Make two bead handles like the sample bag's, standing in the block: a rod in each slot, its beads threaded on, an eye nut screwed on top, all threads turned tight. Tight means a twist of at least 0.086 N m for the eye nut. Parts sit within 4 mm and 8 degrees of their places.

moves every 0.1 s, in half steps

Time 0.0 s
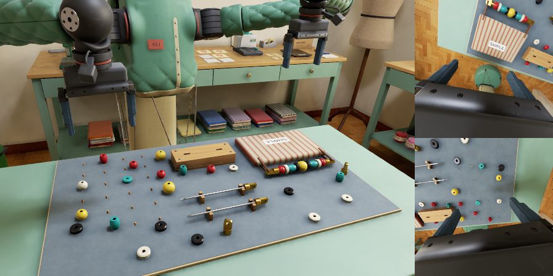C529 R447579389500600500409500458110e336539449 L573564474500600500409500458110e633526585

R501496503 L499498502
L494502494500496500500
L485510482501490498460
R499498502 L470522468501480494460
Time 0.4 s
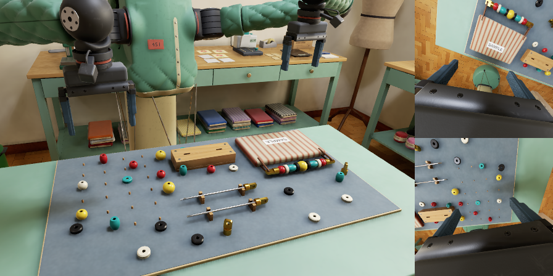C529 R447579389500600500409500458110e336539449 L571565471501600501412501453100e632526582

L456532451502472492460
L448538442500468491460
L443542437500464491460e457496403
L444542435499464490500e453496403
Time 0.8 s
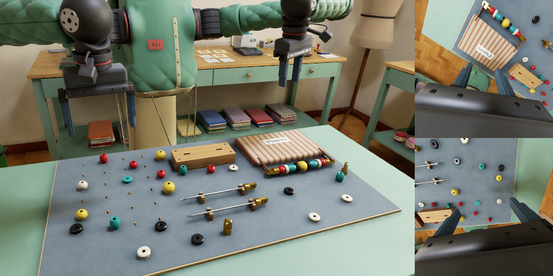C529 R447579389500600500409500458110e336539449 L560574458507600503426508433040e625525566

L444542435499464490500e450502404
L445542438498464492500e448508408
L447542439496464491500e444510407
L446542436496464491500e439512407
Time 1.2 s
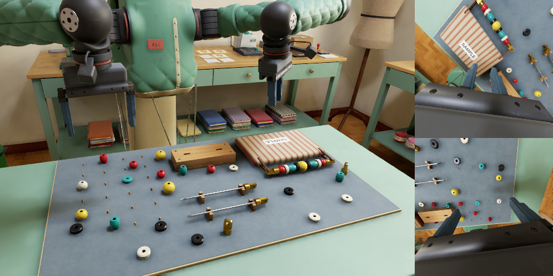C529 R447579389500600500409500458110e336539449 L548584444513599505447511416030e615524548

L444542435497464489500
L444542435495464488500
L446540436494466490500
L446542436494466490500
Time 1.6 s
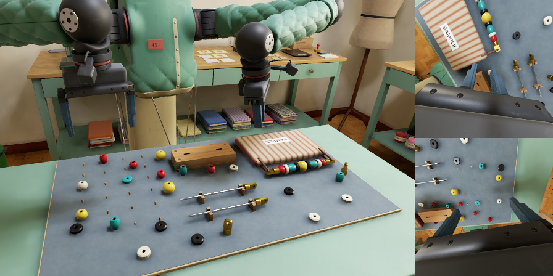C529 R446579389500600500409500458110e336539449 L536594429520598507472512405030e602526530

L448542437494466490500
L445540438492464489500
L445542438492466489500e412524424
L444542435492466489500
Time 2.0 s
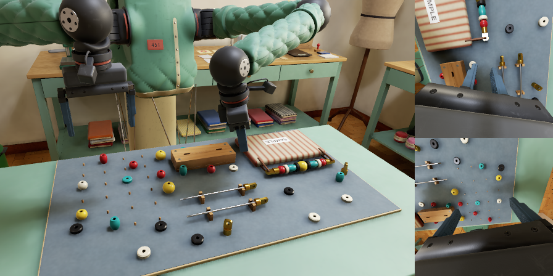C529 R447579389500600500409500458110e336538449 L525604415526596509499510400030e586530515

L444540435491464488500
L447540439491466488500
L449540440491468488500
L457532449491474491500
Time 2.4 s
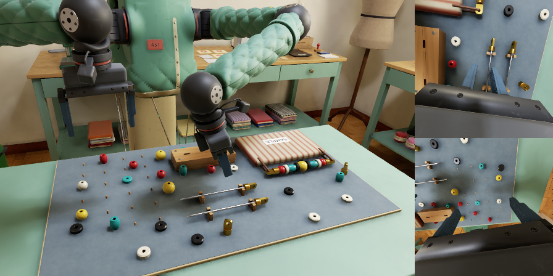C529 R446579389500600500409500458110e336538449 L513613401532594511524503403030e567535501

L468522462493480492500
L484512480496488495500
hold
hold
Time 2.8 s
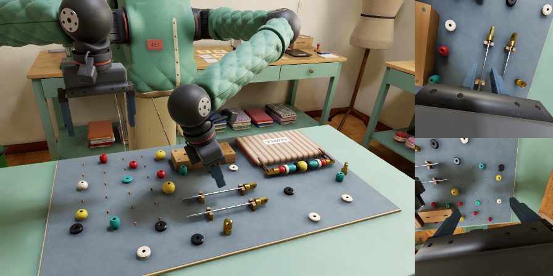C529 R447579389500600500409500458110e336538449 L510616397533594511532500405030e558538497

L501496503
hold
L504510502
L512532502
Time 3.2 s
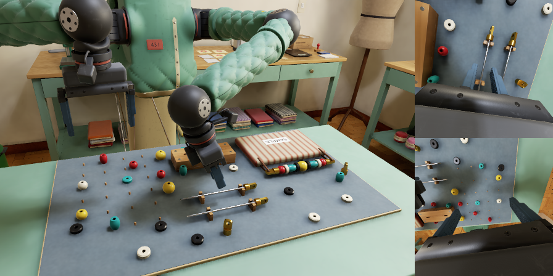C529 R446579389500600500409500458110e336538449 L510617396534594511531500405030e558539497

L518542505
L517540507
L512526507
L509516505498500499470
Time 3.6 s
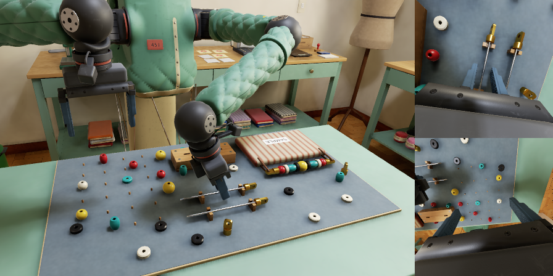C529 R447579389500600500409500458110e336538449 L513625397533594511531500405030e560543497

L504506505
L503504504
L503500504
hold
hold
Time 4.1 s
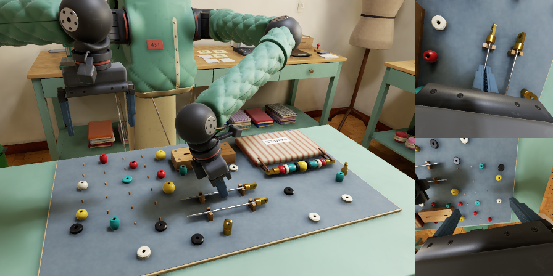C529 R446579389500600500409500458110e336538449 L514626397534593511531499405004e560544497

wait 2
L501484503
L501468503499500502500
L498456504497496510500
L494456506494494519500
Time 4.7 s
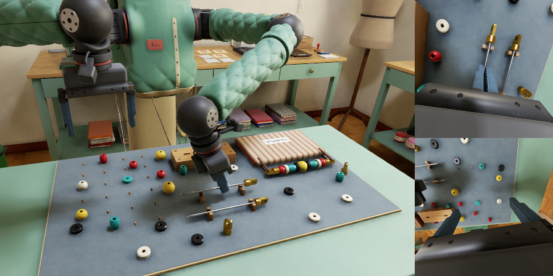C529 R447579389500600500409500458110e336538449 L514622397531594510532500405004e562541498

L489456508490492526500
L485458510489490533500
L482462513488490534500
L477464517490488535500
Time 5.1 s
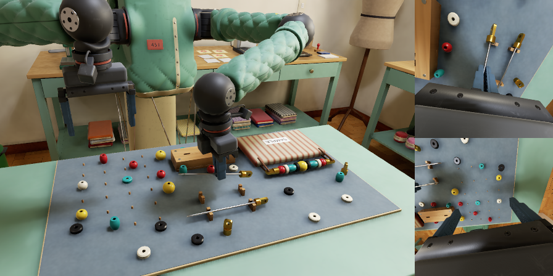C529 R447579389500600500409500458110e336538449 L510613399509600503539500408004e573542504

L475466521491488536500
L474468522491490536500
L473470524491490536500
L472472526491488536500
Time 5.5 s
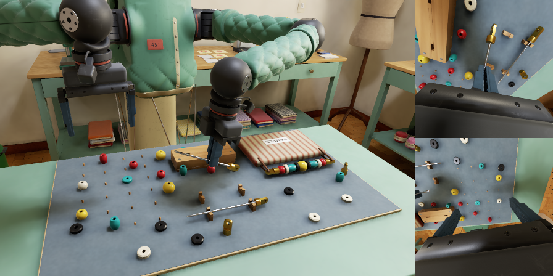C529 R446579389500600500409500458110e336538449 L504607403483598496546505411004e585546511

L474472527491488536500e537538525
L473474528493490537500
L474474531496490537500
L472476535495490538500
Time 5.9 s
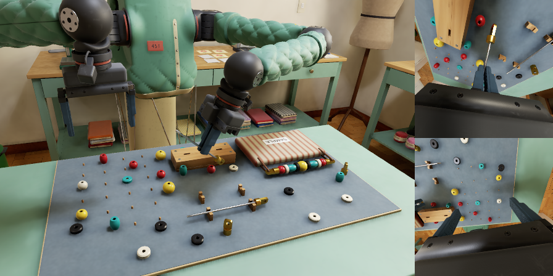C529 R446579389500600500409500458110e336539449 L499602408458590489551513415004e595553519

L471480536495492538500
L473482537496492537500
L473484537498492538500
L472486539498492538500
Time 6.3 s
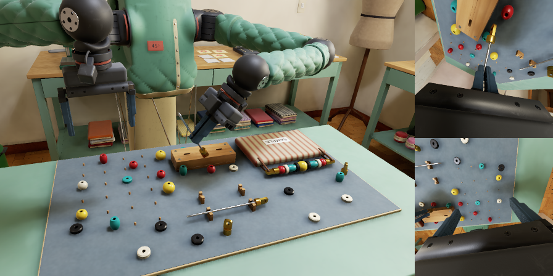C529 R447579389500600500409500458110e336539449 L492598416436575483551524417004e603565527

L472494542498492538500
L475496541497494535500
L479500534498496529500
L487502525500496521500
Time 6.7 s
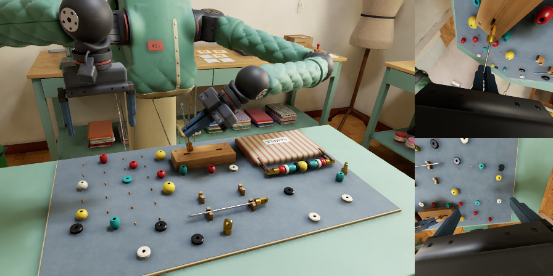C529 R447579389500600500409500458110e336539449 L487598423421557478548535419004e608579535

L492502514500498512500
hold
hold
hold
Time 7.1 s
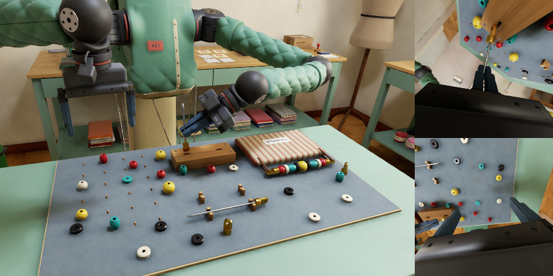C529 R446579389500600500409500458110e336539449 L486599425418553477547538420004e608582537

hold
hold
L502494505
L502492505
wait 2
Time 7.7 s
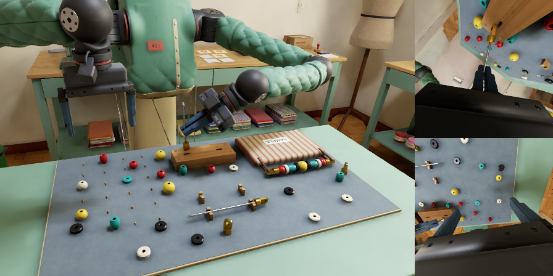C529 R447579389500600500409500458110e336539449 L486598425418553477547538420004e609582537

hold
L503502499500500500507
L503506495
L503506495
L502504496498500499500
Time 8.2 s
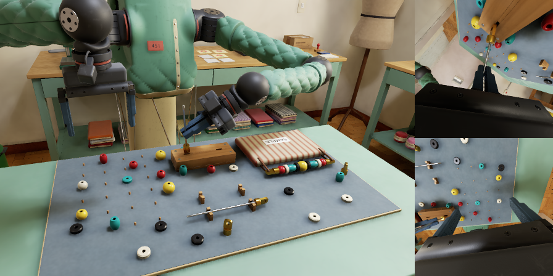C529 R447579389500600500409500458110e336539449 L486599424418553477547538420004e608583536

L504502497
L502500501494500499500
L500496512482500499500
L501492523470500501500
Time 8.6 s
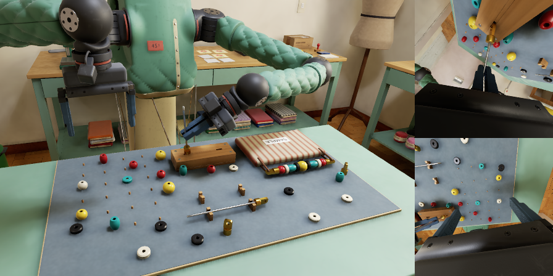C529 R447579389500600500409500458110e336539449 L486600424419552474547533418004e609583537

L501492530463502500500
L501496530463502500500
R501496503 L501498530464500503500
L503504531465500506500
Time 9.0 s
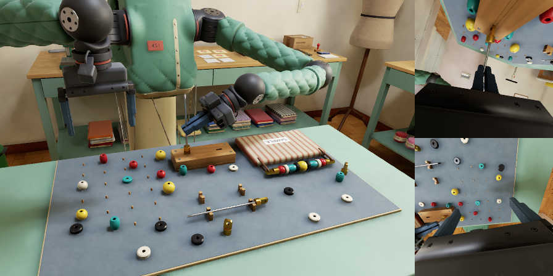C529 R446579389500600500409500458110e336539449 L486600430418543462546510412004e614589546

L504510525474500506500
L503516515486500504500
L502510508
L501500503499500502500
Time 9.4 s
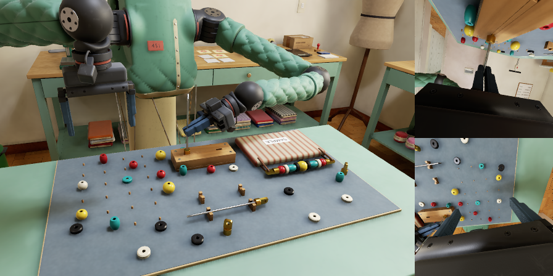C529 R447579389500600500409500458110e336539449 L487602433417536457546500411004e615596552

L501498503
hold
L501496503500500500530
L501496503
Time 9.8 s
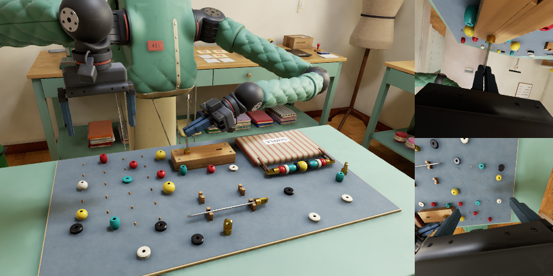C529 R447579389500600500409500458110e336539449 L487603433417535457546500411004e615597552

hold
hold
R503498504 L503496504
R507504508503504499500 L511496508501500494500
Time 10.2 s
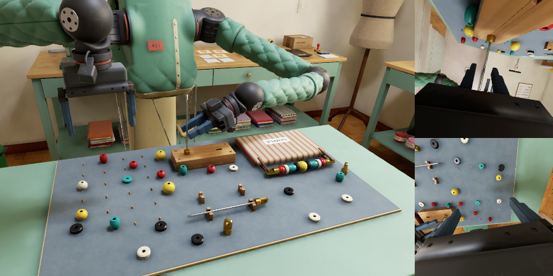C529 R447579389500600500409500458110e336539449 L487603433417535457546500411034e615597552

R511512513504508500500 L522496514506502485500
R518522521505514498500 L535490515509502475500
R522532526508518498460 L544484511510500469496
R527540531511522497460 L548474499513500464500e506414476
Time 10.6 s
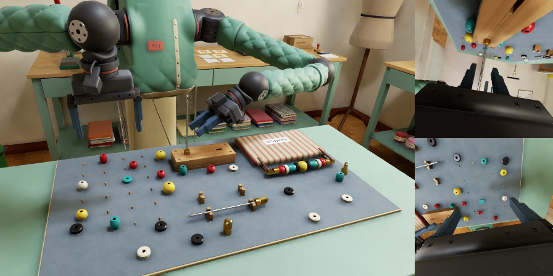C529 R450584393501600505406503467110e337542448 L494601435424550460546498411034e619585552

R530542532513524498460 L543470485514502462500e495414463
R532544533513526501460 L535468469514502462500e479420447
R534544534513526501460 L530472457514502462500e465424435
R534544534514526499470 L522476448516502463500e454426427
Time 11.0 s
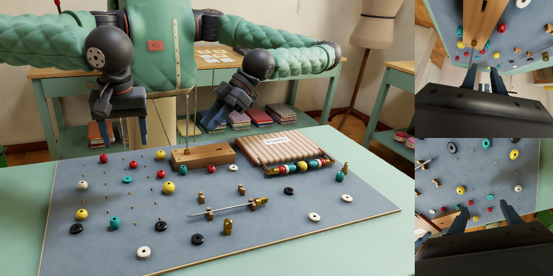C529 R456594399503599514401505486069e340546446 L502596429440573467543495410030e616567543

R534546534514526499500 L517486443516502463500
R532542533513524501500 L512496440513502464500
R533542536512524502500 L513506439513502464500
R533544536514524503500 L514516437514502462500
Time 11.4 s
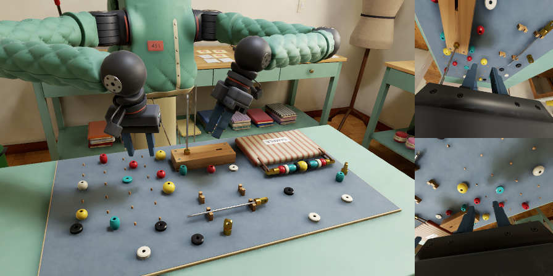C529 R463604406506597523400505505040e344550444 L505595416461589477540494409030e604553528

R530542532514524503500e533524486 L515522440514502462500
R529538530512522502500e526520489 L515528440516502463500
R526532528511520501500 L516532442515502465500
R521526523510516503500 L517536443516504463500
